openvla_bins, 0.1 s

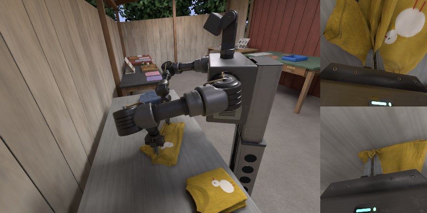R 60 136 1197, 8 89 45, 96 4 -26, 4. L -23 283 922, 9 89 45, 96 4 -27, 5. Base. Camera 680, -9 -89 -45

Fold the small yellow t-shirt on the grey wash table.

129 127 127 129 129 125 0 128 127 127 127 129 126 0 128 128 128
